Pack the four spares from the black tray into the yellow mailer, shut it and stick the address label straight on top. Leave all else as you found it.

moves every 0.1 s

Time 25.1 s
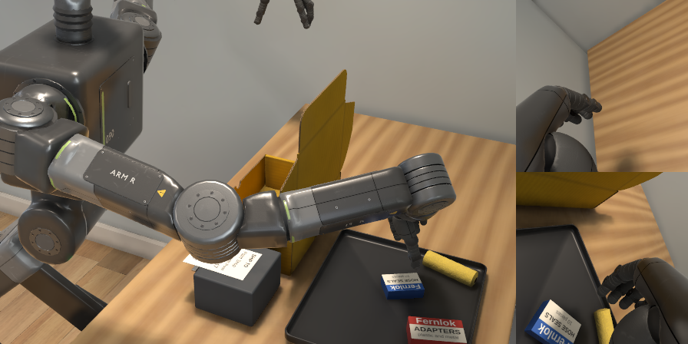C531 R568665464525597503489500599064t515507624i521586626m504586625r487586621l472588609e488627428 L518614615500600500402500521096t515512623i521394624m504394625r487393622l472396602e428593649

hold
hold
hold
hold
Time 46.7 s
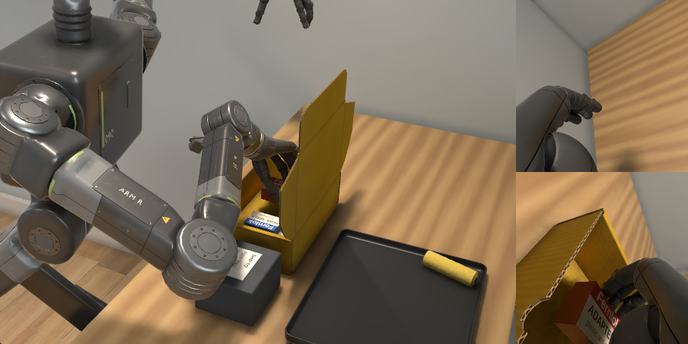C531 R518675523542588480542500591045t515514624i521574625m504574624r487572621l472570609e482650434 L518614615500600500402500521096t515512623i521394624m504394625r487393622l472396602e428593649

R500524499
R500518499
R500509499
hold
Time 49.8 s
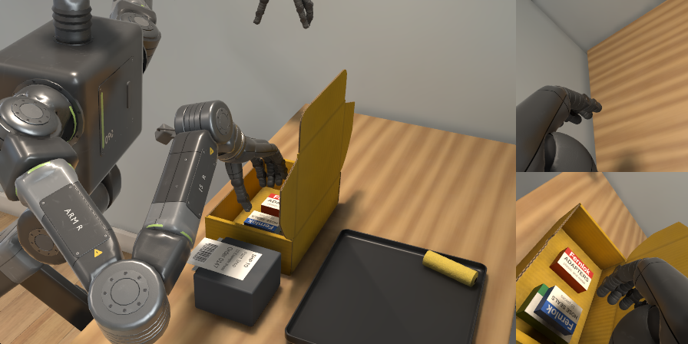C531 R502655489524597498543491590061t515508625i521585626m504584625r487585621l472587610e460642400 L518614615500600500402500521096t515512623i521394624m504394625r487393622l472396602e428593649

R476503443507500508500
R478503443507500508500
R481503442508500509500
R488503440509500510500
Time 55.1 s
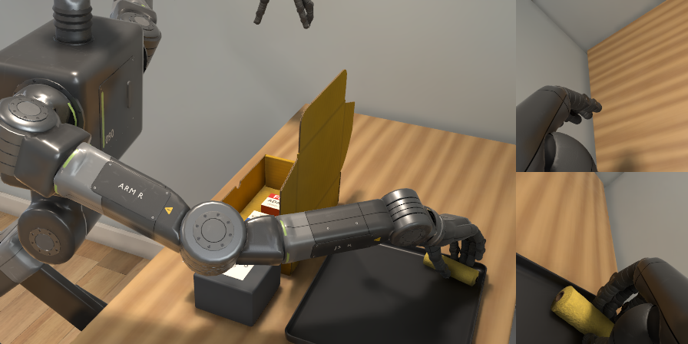C531 R593682474535594501564476573025t515526625i521566626m504565625r487562622l472569610e487641437 L518614615500600500402500521096t515512623i521394624m504394625r487393622l472396602e428593649

Rt500504499i500498500m499500500r500498500l500493500
R500499499t501511497i500495498m500500499
Rt501516496i499493498m500498499
Rt501515496i499492498m501496499
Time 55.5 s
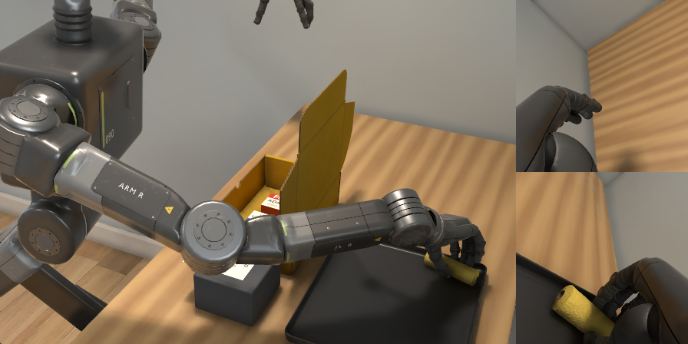C531 R593682474535594501564476573023t515528624i521566625m504566625r487561622l472563610e487641437 L518614615500600500402500521096t515512623i521394624m504394625r487393622l472396602e428593649

hold
Ri500491498r500499500
Rm500495498
hold
R499498499
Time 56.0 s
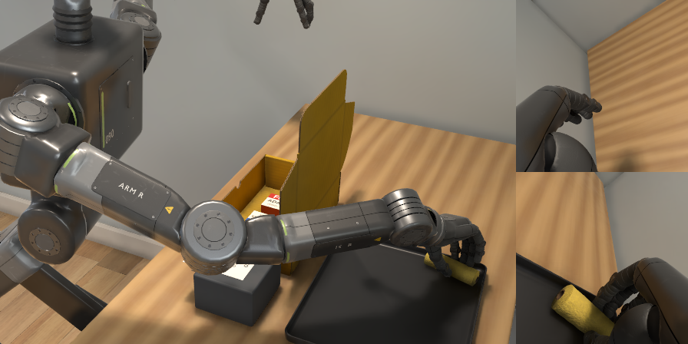C531 R593682474535594501564476573022t515529624i521566626m504566625r487561622l472563610e487641437 L518614615500600500402500521096t515512623i521394624m504394625r487393622l472396602e428593649

R499496499
R499485499
R497472499500499500500
R491458496
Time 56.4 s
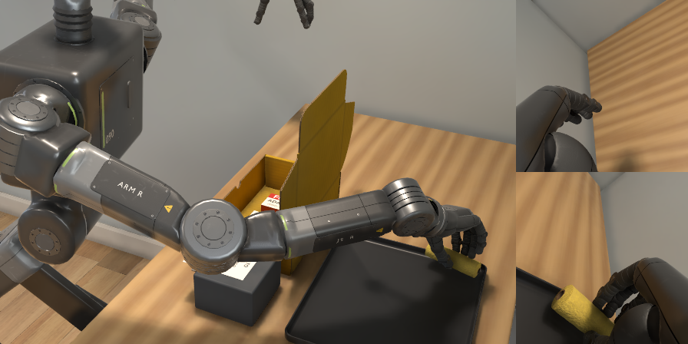C531 R592675474535594501564476573022t515529624i521566626m504566625r487561622l472563610e487640436 L518614615500600500402500521096t515512623i521394624m504394625r487393622l472396602e428593649

R481455492501498501500e493486471
R466464485503497504500
R453477480504495507500
R445489477505494508500
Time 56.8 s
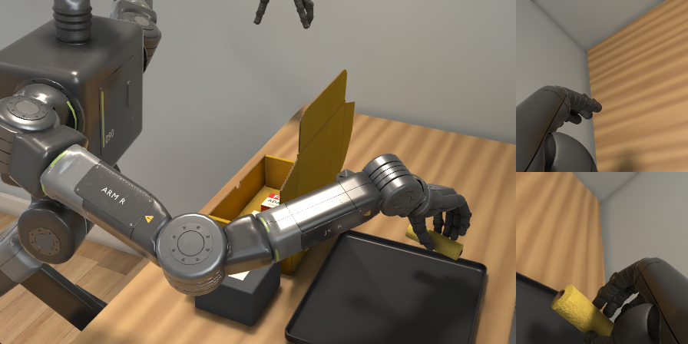C531 R578663469529595505562477575022t515529624i521566626m504566625r487561622l472563610e482637422 L518614615500600500402500521096t515512623i521394624m504394625r487393622l472396602e428593649

R444493476505494508500
R444496477505495508500
R444495477505495508500
R443496477505494508500
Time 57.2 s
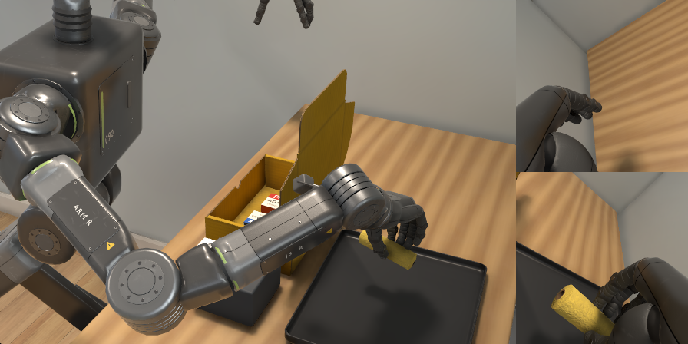C531 R557661460520597513559478578022t515529624i521566626m504566625r487561622l472563610e468640407 L518614615500600500402500521096t515512623i521394624m504394625r487393622l472396602e428593649

R444496476505494508500e462500468
R444496476505494508500
R443496476505494508500
R443496477505494507500
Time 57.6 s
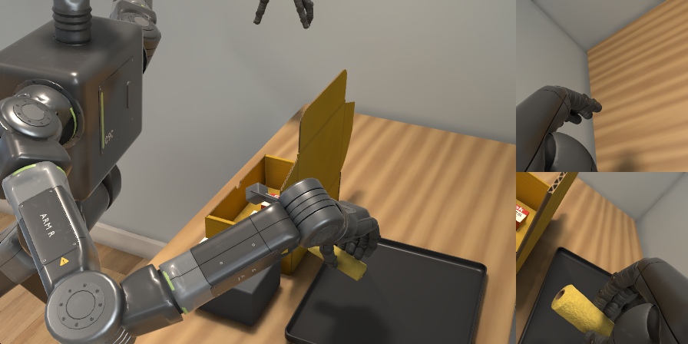C531 R535659451509598519555479581022t515529624i521566626m504566625r487561622l472563610e453640395 L518614615500600500402500521096t515512623i521394624m504394625r487393622l472396602e428593649

R443496478504495507500
R443496480504495507500
R443496483504495507500
R442497489505494507500e452484483
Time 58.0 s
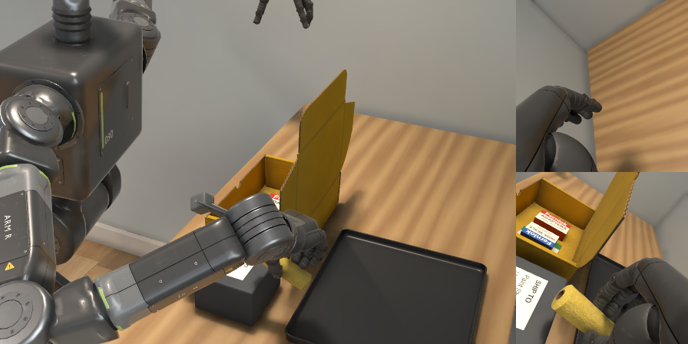C531 R512658444499597524551480583022t515529624i521566626m504566625r487561622l472563610e435637386 L518614615500600500402500521096t515512623i521394624m504394625r487393622l472396602e428593649

R443497498505495506500
R447498515501496500500
R456499532497498494500
R475500548496500490500
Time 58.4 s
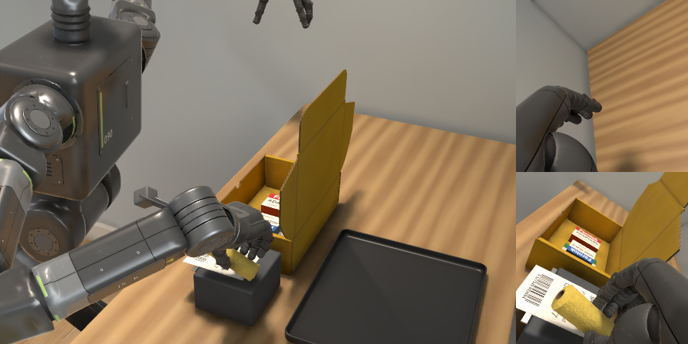C531 R493657451501597524547479586022t515529624i521566626m504566625r487561622l472563610e418629381 L518613614500600500402500521096t515512623i521394624m504394625r487393622l472396602e428593649

R493500556496501490500
R509500559497500492500
R518500558497500493500
R523500556498500494500
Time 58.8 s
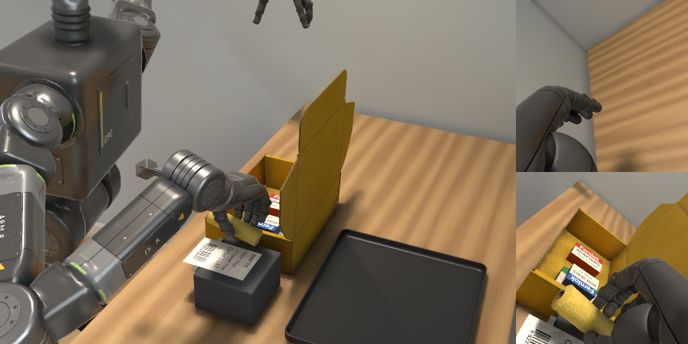C531 R496658474512597519545478586022t515529624i521566626m504566625r487561622l472563610e431638385 L518614615500600500402500521096t515512623i521394624m504394625r487393622l472396602e428593649

R525500555498500493500
R526500553498501493500
R526501553497501492500
R526501553497501492500
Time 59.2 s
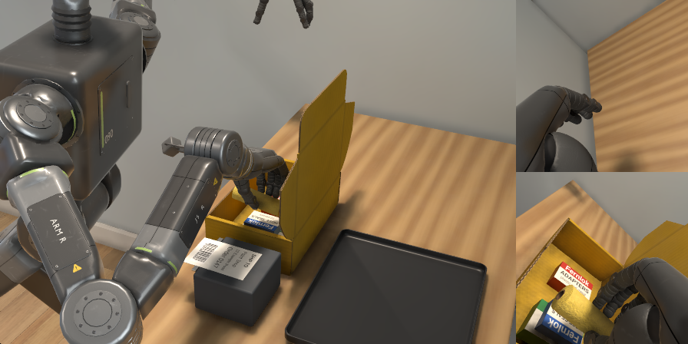C531 R506658495521597516544477587022t515529624i521566626m504566625r487561622l472563610e454647399 L518614615500600500402500521096t515512623i521394624m504394625r487393622l472396602e428593649

R526501553497500492500
R526500551497500493500
R525501548497501493500
R521501541497501494500e530500539
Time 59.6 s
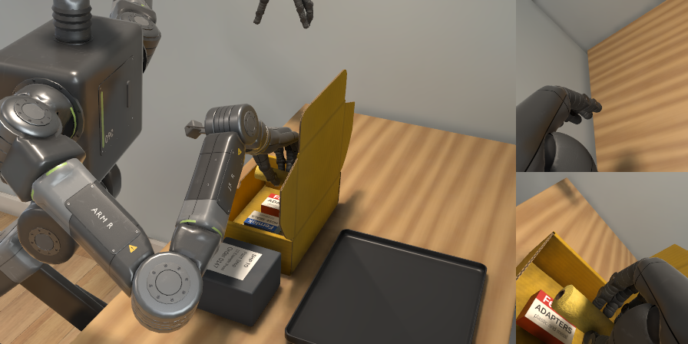C531 R516658516530595512542476588022t515529624i521566626m504566625r487561622l472563610e472651418 L518614615500600500402500521096t515512623i521394624m504394625r487393622l472396602e428593649

R516501532498501495500e522499530
R510500517499500497500
hold
hold
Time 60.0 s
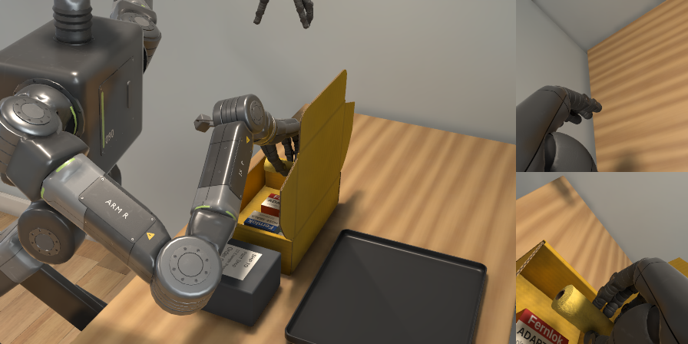C531 R520658522533594510541476588022t515529624i521566626m504566625r487561622l472563610e478650426 L518614615500600500402500521096t515512623i521394624m504394625r487393622l472396602e428593649

hold
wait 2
R500500499
hold
R500500498
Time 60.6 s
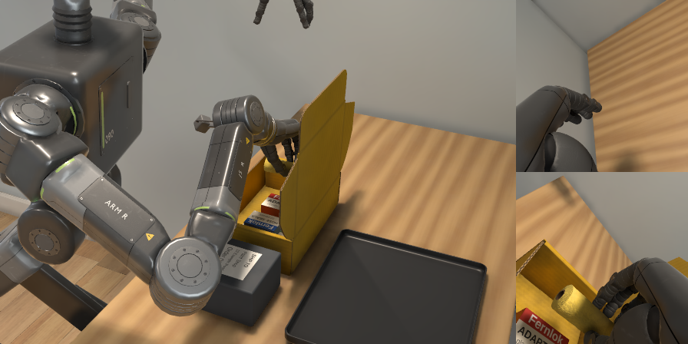C531 R520658522533594510541476588022t515529624i521566626m504566625r487561622l472563610e478650426 L518614615500600500402500521096t515512623i521394624m504394625r487393622l472396602e428593649

hold
hold
hold
R500512499t501512497i499490497m500495498
R500524499
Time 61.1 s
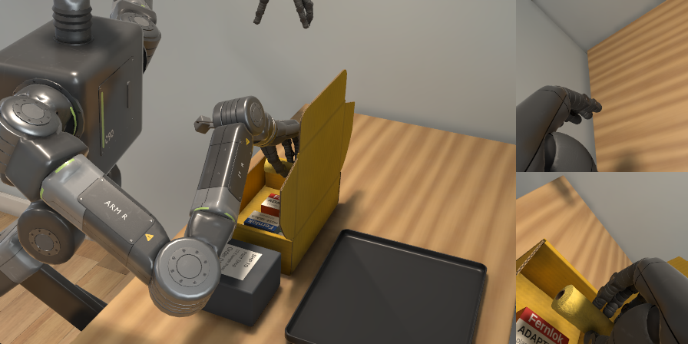C531 R520660522533594510541476588022t515529624i521566626m504566625r487561622l472563610e477651426 L518614615500600500402500521096t515512623i521394624m504394625r487393622l472396602e428593649

R500532499
R500530499
R500526499
R500519499
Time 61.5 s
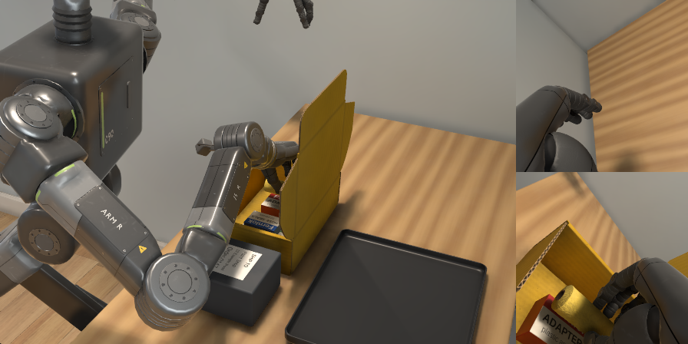C531 R520671522533594510541476588022t515528624i521566625m504565625r487561622l472563610e472657425 L518614615500600500402500521096t515512623i521394624m504394625r487393622l472396602e428593649

R499510499
R500503499
hold
hold
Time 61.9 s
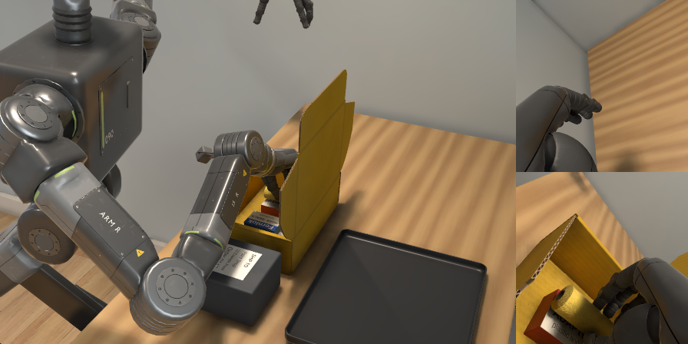C531 R520674522533594510541476588022t515528624i521566625m504565625r487561622l472563610e471659425 L518614615500600500402500521096t515512623i521394624m504394625r487393622l472396602e428593649

Rt500507499i500496499m500498499
Rt501500500i500499500m500499500
Rt500499500i500501500m500501500r500501500l500501500
Rt500499500i500502500m500502500r500502500l500502500
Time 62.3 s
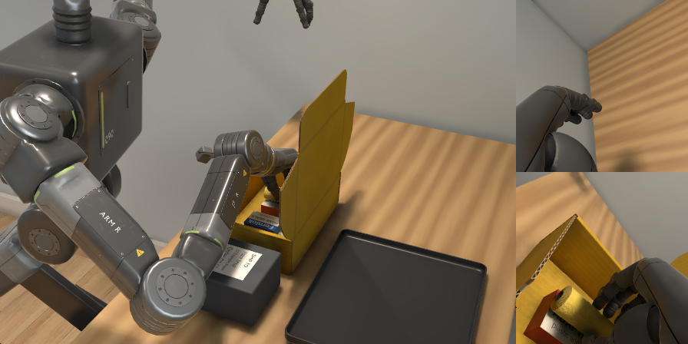C531 R520674522533594510541476588026t515526625i521567625m504566625r487561622l472563610e471659425 L518614615500600500402500521096t515512623i521394624m504394625r487393622l472396602e428593649

Rt500499500i500503500m500503500r500503500l500503500
Rt500498500i500503500m500503500r500504500l500504500
Rt500492500i500507500m500507500r500511500l500510500
Rt500493500r500511500l501511500
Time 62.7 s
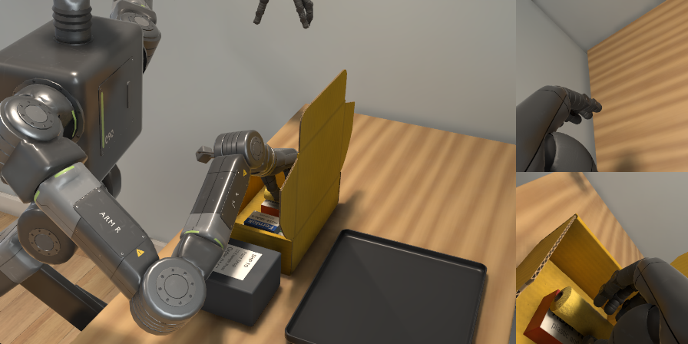C531 R520674522533594510541476588036t515521625i521573625m504572625r487569622l472571610e471659425 L518614615500600500402500521096t515512623i521394624m504394625r487393622l472396602e428593649

Ri500504500r500509500l500509500
hold
hold
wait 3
R500492499
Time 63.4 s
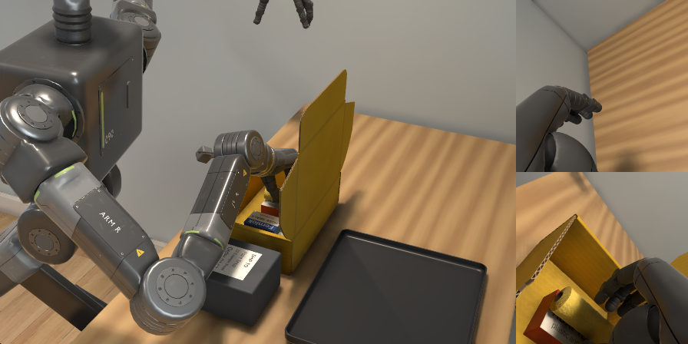C531 R520674522533594510541476588041t515518625i521575625m504574625r487575622l472577610e471659425 L518614615500600500402500521096t515512623i521394624m504394625r487393622l472396602e428593649

R500479499
R500464500
R500453500
R499451499
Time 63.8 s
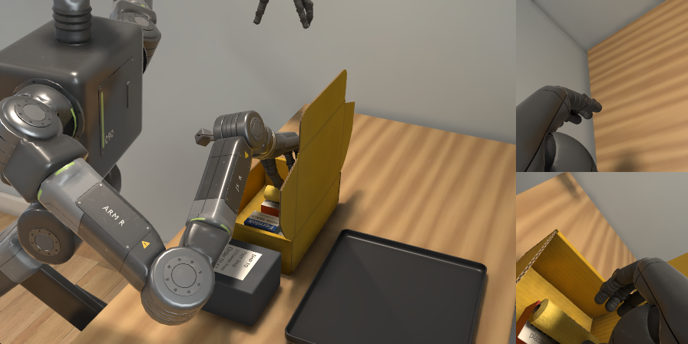C531 R520663522533594510541476588041t515518625i521575625m504574625r487575622l472577610e476653426 L518614615500600500402500521096t515512623i521394624m504394625r487393622l472396602e428593649

R500456499
R500468499
R500484499
hold
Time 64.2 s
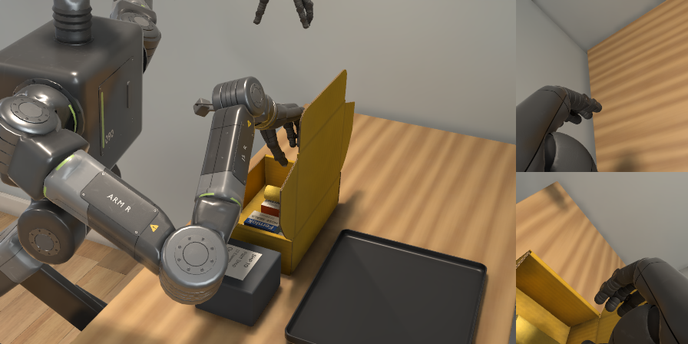C531 R520650522533594510541476588041t515518625i521575625m504574625r487575622l472577610e481646427 L518614615500600500402500521096t515512623i521394624m504394625r487393622l472396602e428593649

hold
B499500500
B493502495
B481506487
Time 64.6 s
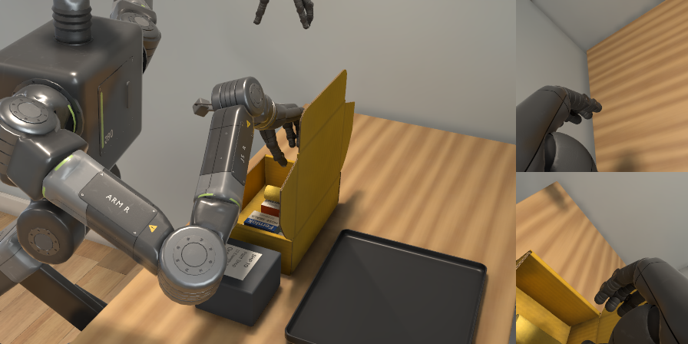C531 R519650522533594510542476588041t515518625i521575625m504574625r487575622l472577610e480646427 L518614614500600500402500522096t515512623i521394624m504394625r487393622l472396602e427593650

B467512478
B455516471
B446520466
B441521462
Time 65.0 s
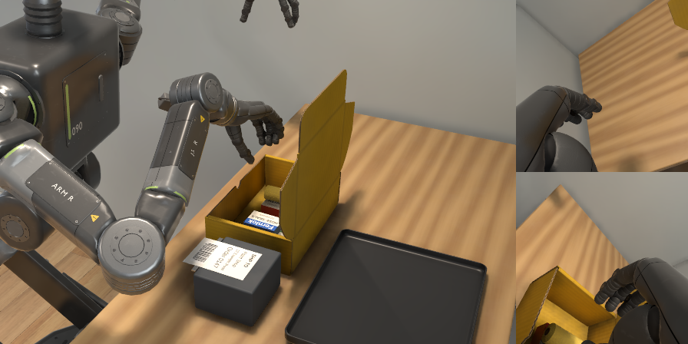C531 R501650525534594507549476584041t515518625i521575625m504574625r487575622l472577610e458646433 L508613617500600500405500530096t515512623i521394624m504394625r487393622l472396602e421593658

B441522461
B444521462
B451518467
B459514473
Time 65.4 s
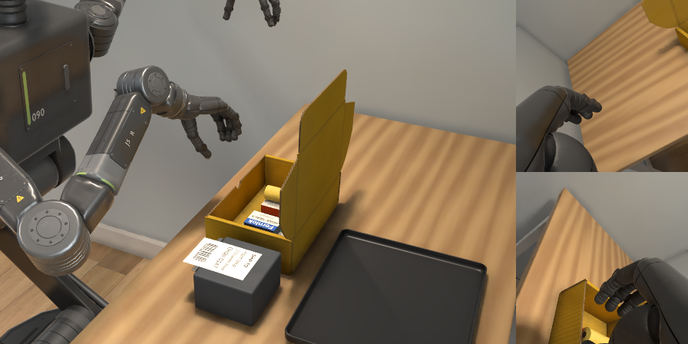C531 R481650529535594503557476578041t515518625i521575625m504574625r487575622l472577610e427646442 L497614620500600499408501540096t515512623i521394624m504394625r487393622l472396602e417593670

B472509482
B486505491
hold
hold
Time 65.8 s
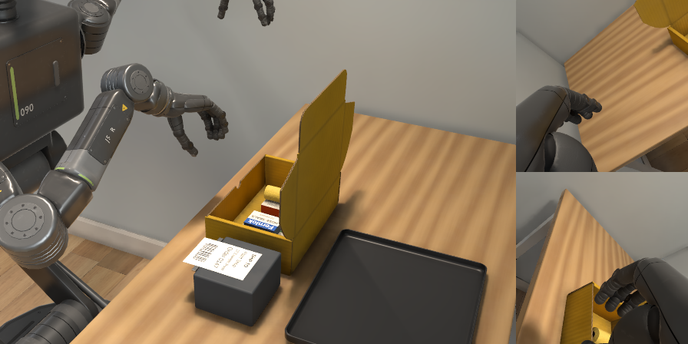C531 R477650530535594503559476577041t515518625i521575625m504574625r487575622l472577610e418646446 L496614621500600500409500542096t515512623i521394624m504394625r487393622l472396602e416593674

hold
hold
hold
hold
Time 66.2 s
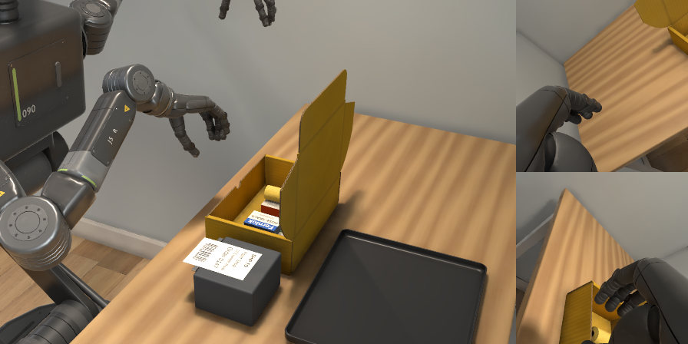C531 R477650530535594503559476577041t515518625i521575625m504574625r487575622l472577610e418646446 L496614621500600500409500542096t515512623i521394624m504394625r487393622l472396602e415593674

hold
hold
R498496485505505501500 Lt500499500i500501500m500501500r500501500l500501500
R496493471510510502500 L501499497t500494501i500506501m500507500r500507500l500505503
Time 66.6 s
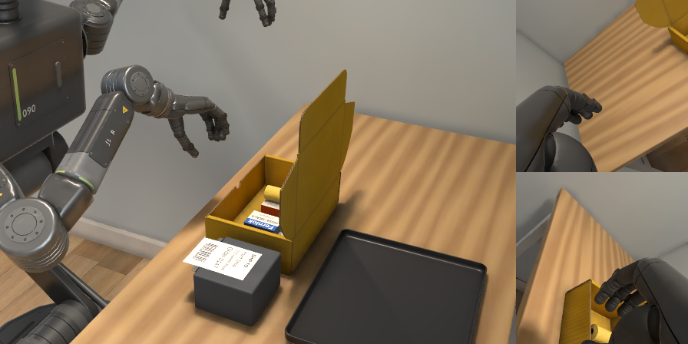C531 R477649527534594505562474574041t515518625i521575625m504574625r487575622l472577610e417646445 L496614621500600500409500542096t515511623i521396625m504394625r487394622l472397603e415593674

R495491461514513502500 L509499490499502499500t500489501i500511501m500512500r500512500l500508504
R495490459515514502500 L519499481498505497500t500485501i500514501m500512500r500512500
R495490459515514503500 L531501473497507496500t500487500i500512500m500512500r500512500l501507503
R495490458515515503500 L538501468496509495500t500488500i500511500m500512500r500512500l501507503
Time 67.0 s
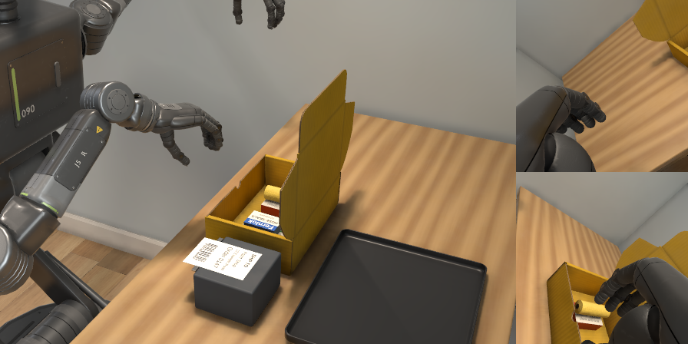C531 R475645512533593518576463554041t515518625i521575625m504574625r487575622l472577610e405650436 L504614613504600496412505548069t515495624i521412626m504410625r488410622l472406607e424596673

R495491458515515503500 L542502464495510494500t500487500i500511500m500512500r500512500l500511503
R495490458515515503500 L542501462495510494500t500487500i500512500m500512500r500512500l500514502
R494490458515515503500 L543501461495510494500t500489500i500512500m500512500r500512500l500512500
R495490458514515503500 L543501461495510494500t500491500i500507500m500511500r500511500l500510499e560545463
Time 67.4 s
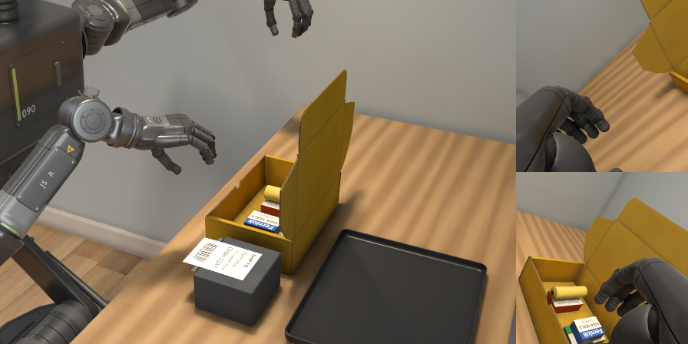C531 R473641496534589529586458529041t515518625i521575625m504574625r487575622l472577610e391652429 L522615599510599489421515559039t515480624i521426626m504426625r488425622l473422609e449612665

R495491459514514503500 L543501462495510493500t500498500i500506500m500505500r500505500l500504500
R495491460515514502500 L542500462495510493500t500498500m500503500r500503500l500505500
R496491461515514502500 L542500461496510494500t500498499
R500492464515515503500 L541500460496510494500t501487497i500507498m500505499
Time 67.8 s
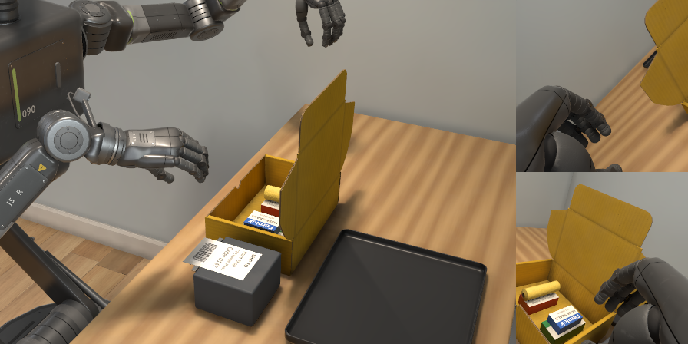C531 R472638481537584540591458504041t515518625i521575625m504574625r487575622l472577610e379653425 L539615584515597481431525568031t515476624i521431626m504430625r488430622l473428609e467623650

R504493466515515503500 L538499458495510493500t500499500i500501500m500501500
R507495468515515503500 L532498456494510492500t500492499i500505499m500503499
R510495471514514502500 L517493454495506493500t499505502i500497501m500498501
R514496473514515502500 L501490454496500494500m500498500
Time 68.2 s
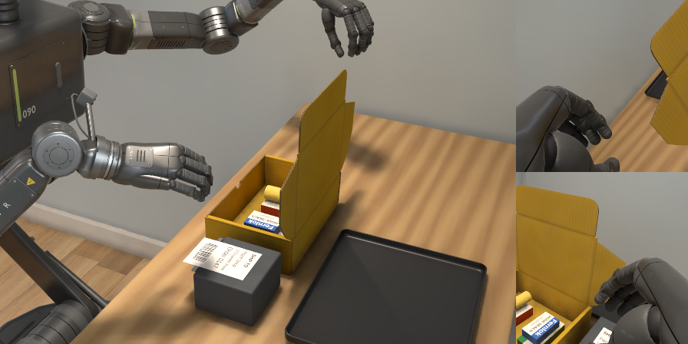C531 R476636469543577548590464477041t515518625i521575625m504574625r487575622l472577610e374654424 L551614566521594472441535573024t515472624i521433625m504432625r488430622l473428609e478626634

R518496476515515502500 L480485458497492495500t500505501
R520498478515514503500 L465484463497486496500
R524499481515514503500 L460482461498483497500i500499500
R528500483514515502500 L464483455498483499500
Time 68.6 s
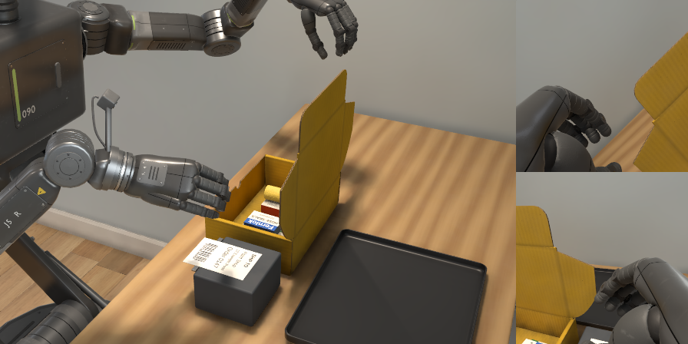C531 R485635461550568554585475454041t515518625i521575625m504574625r487575622l472577610e379656427 L539608550531592475431540560030t515475625i521431626m504430625r488430622l473428609e480626630

R533501485514515502500 L475484449499484499500
R535502487515515503500 L484486446499485499500
R537502489515515503500 L491487446499487499500
R536502490514515502500 L496488449499489499500e512483448
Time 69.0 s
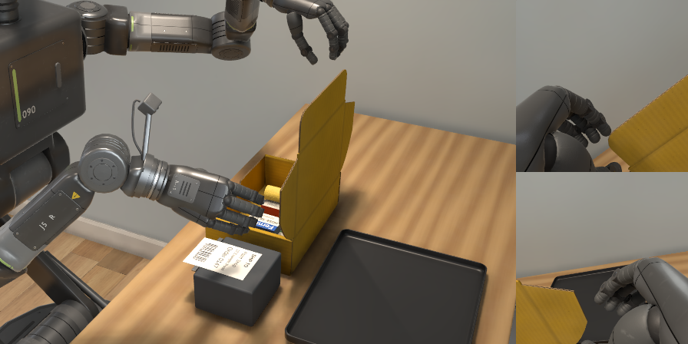C531 R500636456558559556574490434041t515518625i521575625m504574625r487575622l472577610e390659433 L534603529536591480421541545030t515475624i521431626m504430625r488430622l473428609e487622612

R533501491513514502500 L499490458499491499500
R529501493511512502500 L500492468499493499500
R518499496507508501500 L500495482
L500497493500498500500
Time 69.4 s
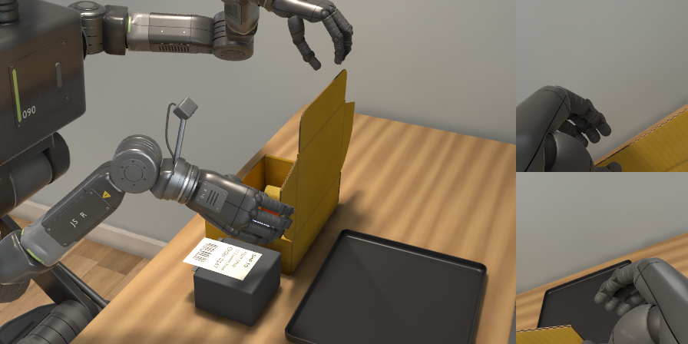C531 R511637453564553555565501424041t515518625i521575625m504574625r487575622l472577610e400659439 L535601518538591482418542538030t515475624i521431626m504430625r488430622l473428609e489617598

hold
hold
hold
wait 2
R499499501
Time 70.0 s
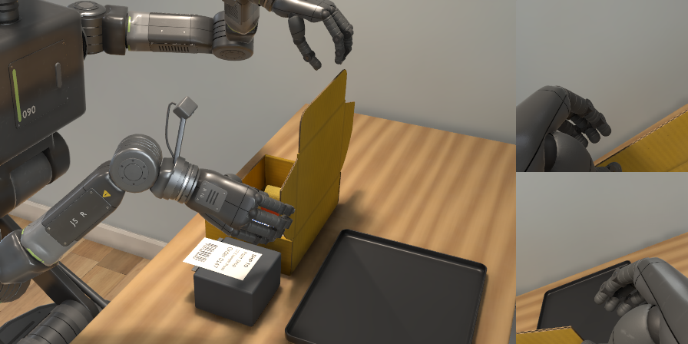C531 R510637454565553555564500423041t515518625i521575625m504574625r487575622l472577610e400659439 L535601518538591483418542538030t515475624i521431626m504430625r488430622l473428609e489617597

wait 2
Le500503498
R499498501 L499498501e499511491
Le498517484
Le497519482
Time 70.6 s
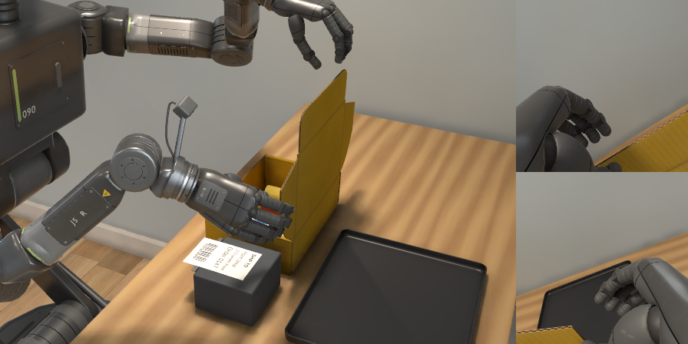C531 R510636454565553555564500423041t515518625i521575625m504574625r487575622l472577610e400659439 L535601518538591482418542538030t515475624i521431626m504430625r488430622l473428609e489620594

hold
hold
L499499501
hold
hold
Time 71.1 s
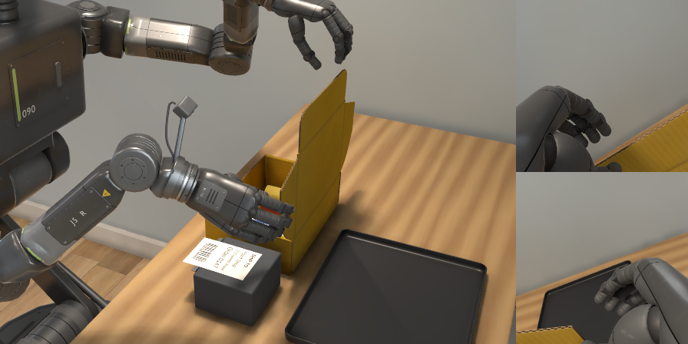C531 R510636454565553555564500424041t515518625i521575625m504574625r487575622l472577610e400659439 L535601518538591482418542538030t515475624i521431626m504430625r488430622l473428609e489623592

L502506499
L505513498
L507519497
L507518497
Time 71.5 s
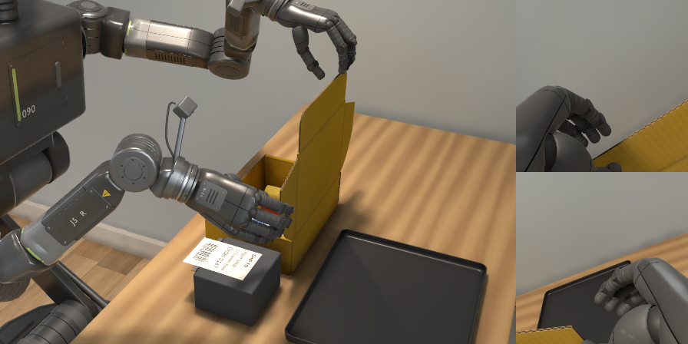C531 R510636454565553555564500424041t515518625i521575625m504574625r487575622l472577610e400659439 L537606517538591483417542538030t515475624i521431626m504430625r488430622l473428609e488625592

L506516498
L505513498500501499500
L502507499
hold
